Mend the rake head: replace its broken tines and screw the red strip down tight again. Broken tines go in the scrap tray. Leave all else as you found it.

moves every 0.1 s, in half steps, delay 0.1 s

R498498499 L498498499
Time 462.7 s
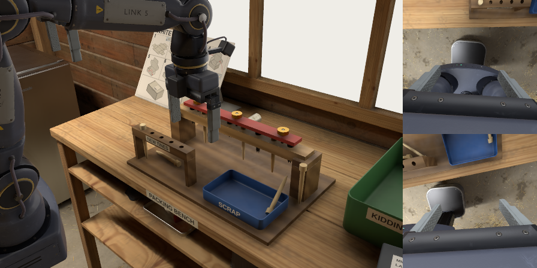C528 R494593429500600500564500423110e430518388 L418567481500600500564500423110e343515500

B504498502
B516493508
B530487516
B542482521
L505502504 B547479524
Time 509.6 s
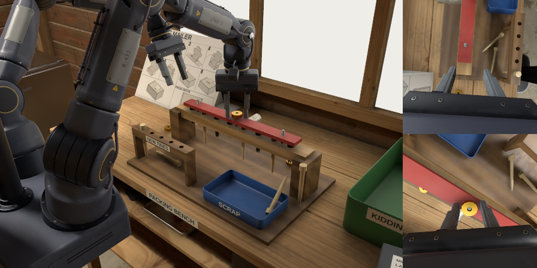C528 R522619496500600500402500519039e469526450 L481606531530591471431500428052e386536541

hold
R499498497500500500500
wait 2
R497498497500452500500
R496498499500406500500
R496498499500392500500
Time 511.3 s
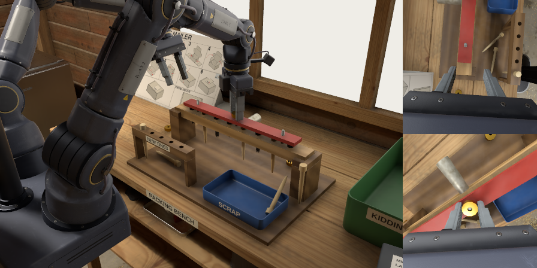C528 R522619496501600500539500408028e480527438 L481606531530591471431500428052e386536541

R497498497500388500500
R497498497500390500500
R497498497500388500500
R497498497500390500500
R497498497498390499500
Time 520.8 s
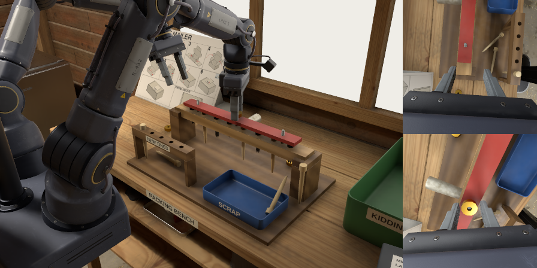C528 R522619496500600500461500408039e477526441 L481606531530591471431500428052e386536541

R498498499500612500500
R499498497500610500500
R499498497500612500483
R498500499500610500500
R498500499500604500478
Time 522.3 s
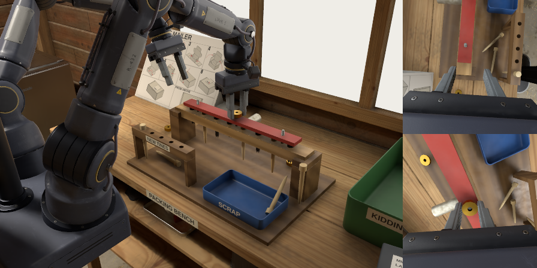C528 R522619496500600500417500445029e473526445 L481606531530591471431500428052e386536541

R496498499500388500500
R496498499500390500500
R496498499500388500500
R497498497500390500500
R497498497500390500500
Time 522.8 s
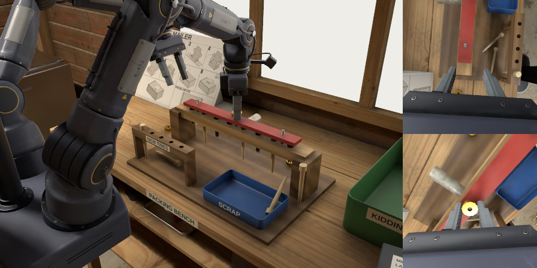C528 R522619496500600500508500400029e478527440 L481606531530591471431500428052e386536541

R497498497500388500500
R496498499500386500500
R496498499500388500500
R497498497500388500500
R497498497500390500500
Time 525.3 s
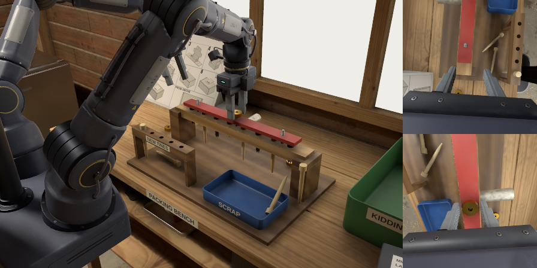C528 R522618496500600500576500564039e489531430 L481606531530591471431500428052e386536541

R499498497500618500500
R498498499500618500500
R498498499500620500500
R498498499500616500500e491496514
R498498499500616500500
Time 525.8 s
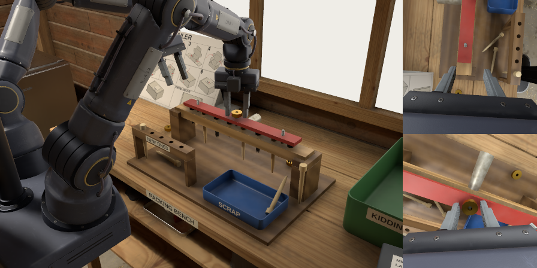C528 R522618496500600500591500458039e484529434 L481606531530591471431500428052e386536541

R498500499500616500500
R498500499500616500500
R498498499500618500500
R499498497500616500500
R499498497500616500500
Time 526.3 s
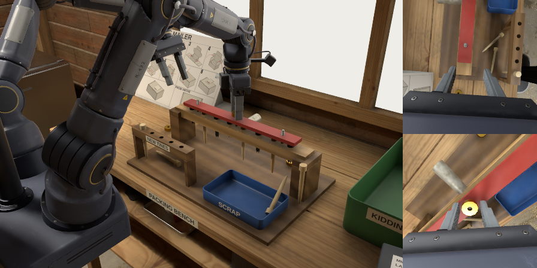C528 R522618496500600499503499400039e479527439 L481606531530591471431500428052e386536541

R498498499501618498500
R498498499501616498483
R497500497500620500500
R499500497500608500478
R498498499500568500500
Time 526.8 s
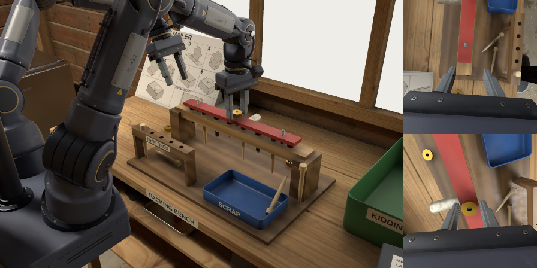C528 R522618496500600499412500453039e474526444 L481606531530591471431500428052e386536541

R498498499500524500500
hold
hold
hold
R498498499500450500500
R498498499500400500500
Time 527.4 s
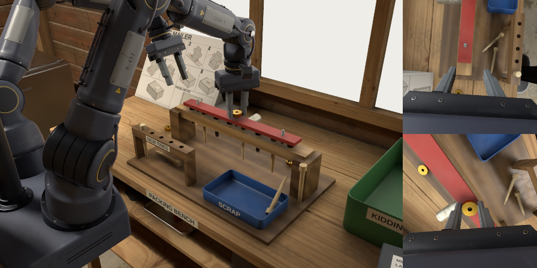C528 R522618496500600499404500472029e472526446 L481606531530591471431500428052e386536541

R496498499502384501500
R497498497502380501500
R497498497500384500500
R496498499500382500500
R496498499500382500500
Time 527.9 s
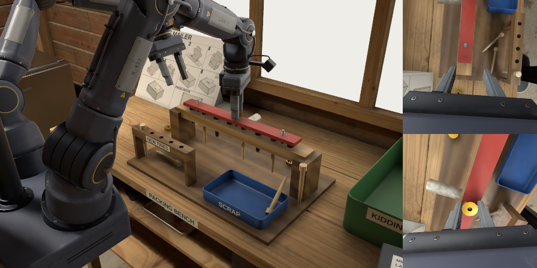C528 R522618496500600500476500403029e477526440 L481606531530591471431500428052e386536541

R496498499500380500500
R497498497500384500500
R497498497500384500500
R497498497500380500500
R497498497499380502500
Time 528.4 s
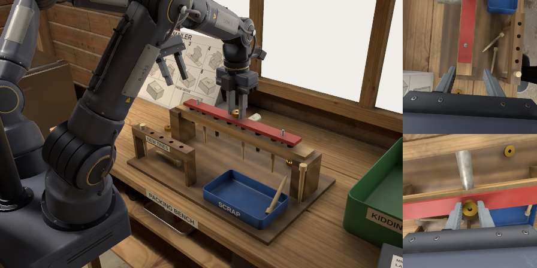C528 R522618496501600500576500436029e482528435 L481606531530591471431500428052e386536541

R497498497497380501500
R497498497500384500500
R497498497500382500500
R497498497500382500500
R497498497498382499500
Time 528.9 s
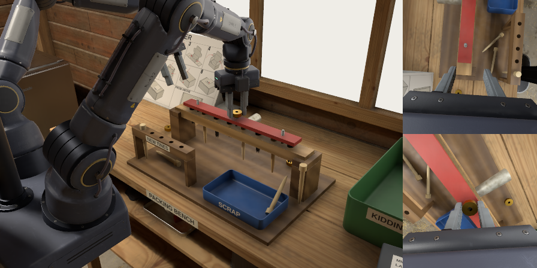C528 R522618496500600500591499541029e487530431 L481606531530591471431500428052e386536541

R499498497498382499500
R499498497500382500500
R499498497500384500500
R499496497500382500500
R499494497500388500500
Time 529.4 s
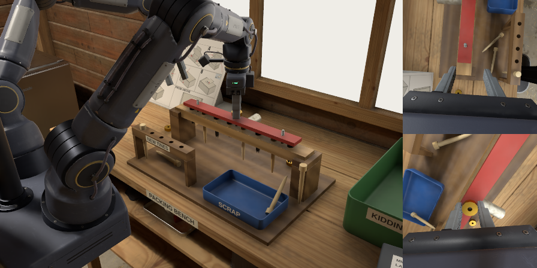C528 R522618496500600500503500600029e492533428 L481606531530591471431500428052e386536541

R498496499500434500500
R498496499
R496498499500496500500
hold
R498498499
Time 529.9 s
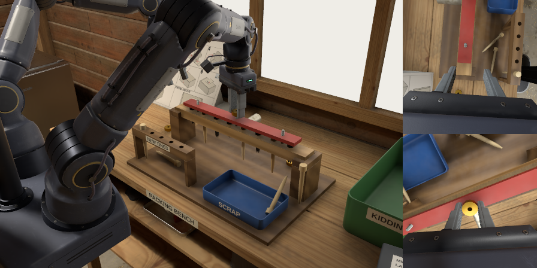C528 R522617496500600500452500588029e494535426 L481606531530591471431500428052e386536541

R498494499 L499498497
R498484499 L508500490
R501472498500502500500 L523502479
R508472495500510500500 L545506459
R519480490500522500500 L564510443
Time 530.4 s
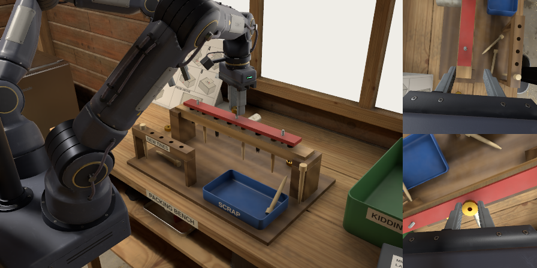C528 R522614496500600500452500588029e493534426 L483606528530591471431500428052e389537541

R533494485500542500500 L578510433
R548504479500562500500 L584510429
R564508472500582500500 L585512425
R576510468501596498500 L584512424
R581512466501602498500 L580510429
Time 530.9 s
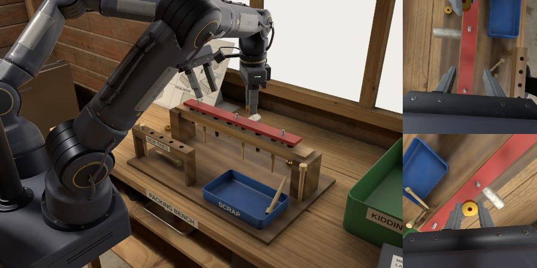C528 R534613491500600500498500600029e494535426 L505609511530591471430500428052e410543533

R581512466500600500500 L570508438
R580512468500602500500 L552506453
R572514471500600500500 L529504473
R563516474498600499500 L510500489
R557522474498604499500
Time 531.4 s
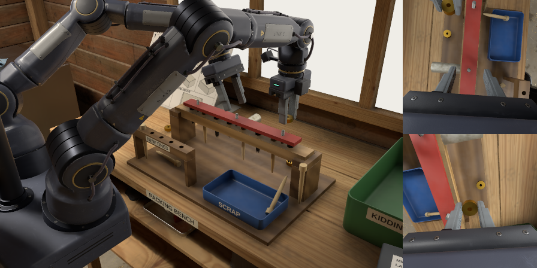C528 R556618482500600500581500558029e500541430 L522612496530591471431500428052e426551522

R548526479501604498500
R543532482501594498500
R546552481500560500500
R548576479500524500500
R539596482
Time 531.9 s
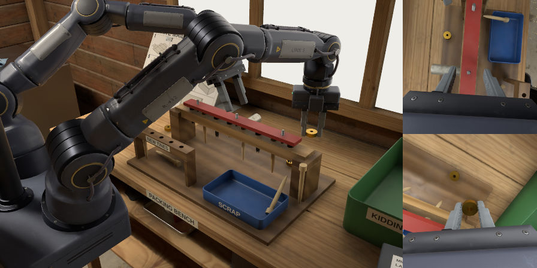C528 R571627476500600500597500478029e506551436 L522612495530591471431500428052e427551521

R523604489
R508588496e525552501
R501568498 Le504510506
R498546499
R496526500500500500513
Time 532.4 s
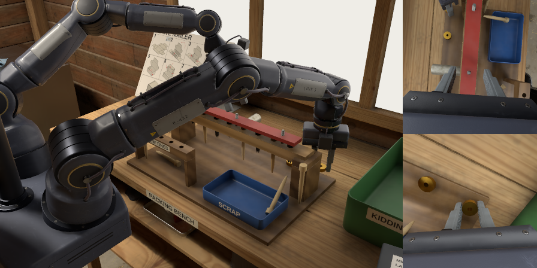C528 R577652474500600500597500475029e514566437 L522612495530591471431500428052e427551522

R496510499
R496502499
hold
hold
hold
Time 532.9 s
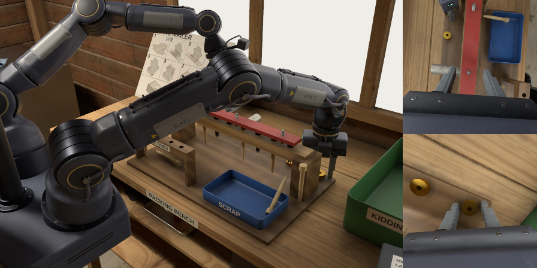C528 R577656474500600500597500475042e514568437 L522612495530591471431500428052e427552522

hold
hold
R496496500
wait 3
R497482501 L497510501
R497462501 L497524501
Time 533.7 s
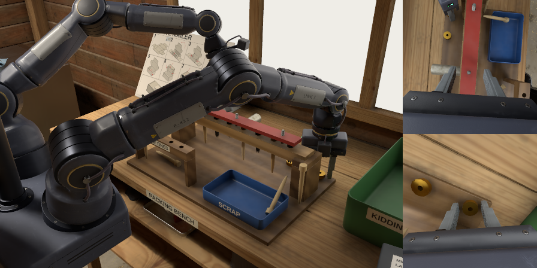C528 R577656474500600500597500475042e514568437 L523612495530591471431500428052e427552522

R496432500 L496536500
R495406496 L496542500
R493392485 L496538500
R490392471500506500486 L497526501500500500472
R482402446500532500500 L496512499
